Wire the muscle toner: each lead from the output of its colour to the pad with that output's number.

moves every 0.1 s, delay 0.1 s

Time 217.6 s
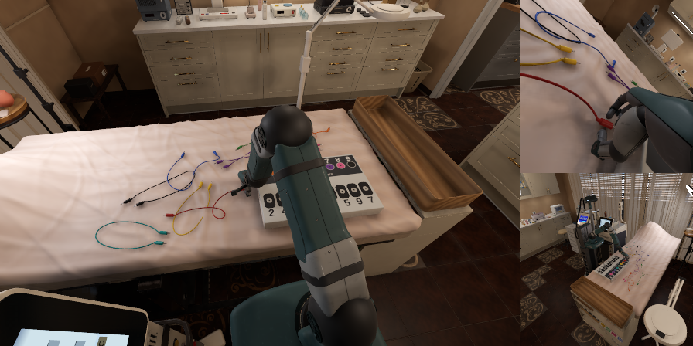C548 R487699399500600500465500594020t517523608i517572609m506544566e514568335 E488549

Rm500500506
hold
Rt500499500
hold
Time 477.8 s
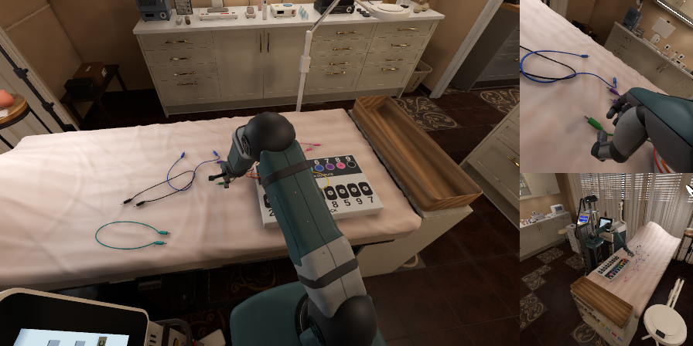C548 R463693406481598496479500598016t517525606i517568608m506544575e506572334 E488549

R495509502499505504500
R495510501500504504500
R496511501500502503500
R498510501
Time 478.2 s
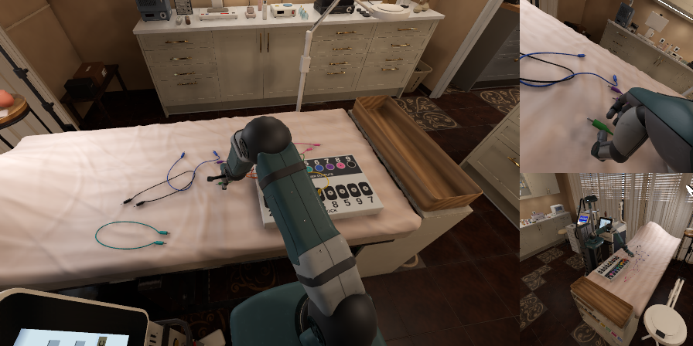C548 R461697407476597496485500599016t517525606i517568608m506544575e505575335 E488549

R500508500
R501504500
hold
hold
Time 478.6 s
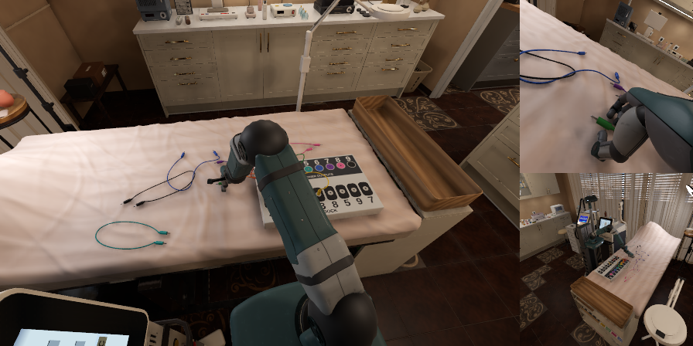C548 R461700407475597497486500599016t517525606i517568608m506544575e504578336 E488549

hold
Rt501505500i501495500
R500500500
Ri501495500
Rt500502500i500495500
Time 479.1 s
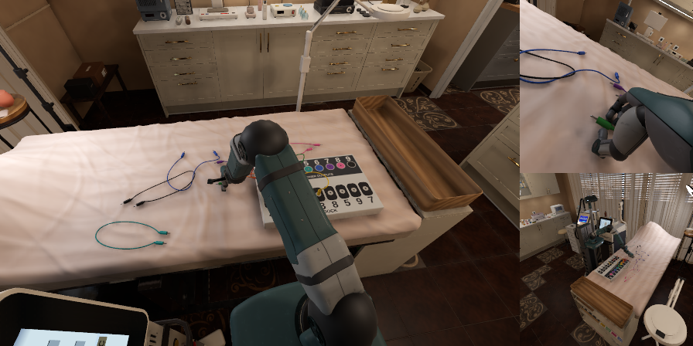C548 R461700407475597497486500599009t518530607i518564608m506544575e504578337 E488549

Ri500495500
Rt500502500i501495500
Rt500503500i501495500
Rt500504500i501495500
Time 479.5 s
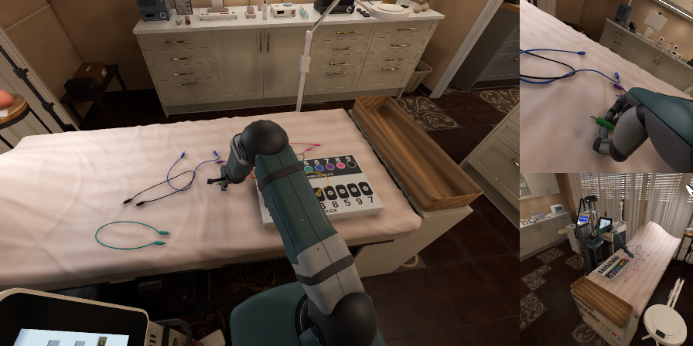C548 R461700407475597497486500599005t518531607i519559608m506544575e504578337 E488549

Rt500504500i500495500
Rt500501499i500498499m500500499
Rt501504497i501496497m500500497
Rt501507495i502493494
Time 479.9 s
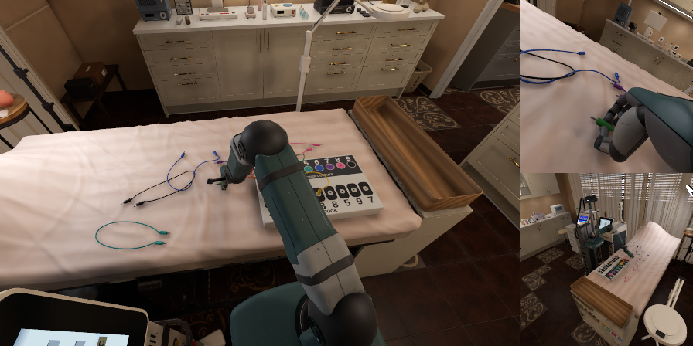C548 R461700407475597497486500599002t517533607i519556609m507544574e504578337 E488549

Rt501508495m500500497
Rt501508496i501491496m500500497
Rm500500497
Rm500500497
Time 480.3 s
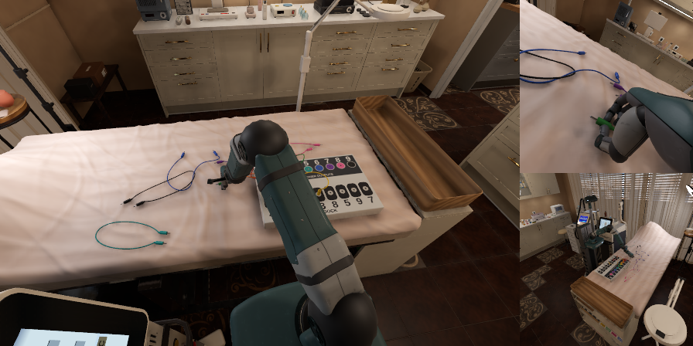C548 R461700407475597497486500599000t518534606i519556607m507544570e504578337 E488549

Rm500500497
hold
Rm500500497
hold
Rm500500497
hold
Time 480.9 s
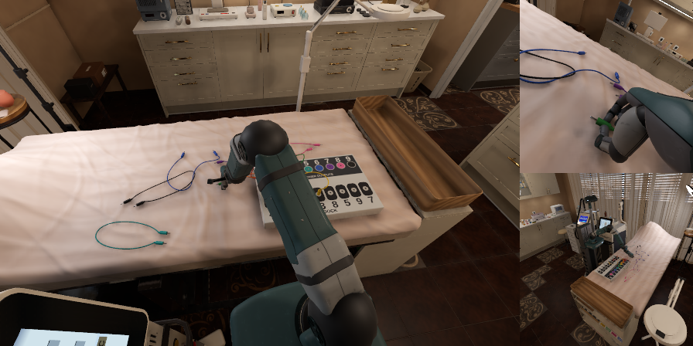C548 R461700407475597497486500599000t518534606i519555608m507544565e504578337 E488549

hold
R501492500500500500500t501514493i503486491m500501500
R502482499500499499500t503521487i505480485
R506471497501496496500t503522486i505479484m500501500
R511464496502492493500t503523485i505479484m500500499
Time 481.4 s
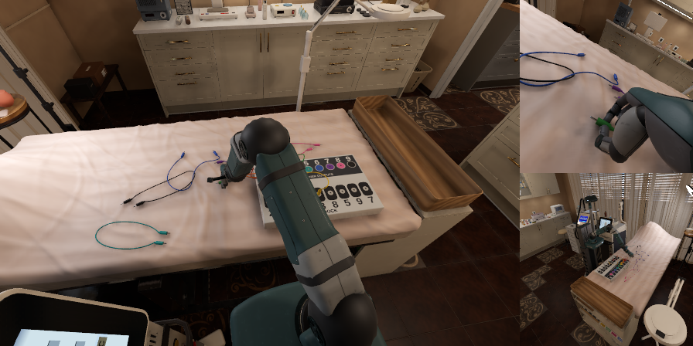C548 R462695407476597496484500599000t518535606i519555608m507545564e506572334 E488549

R515460494502489490500
R516459494502487488500t503523486
R516459494503486488500
R517460493504486489500
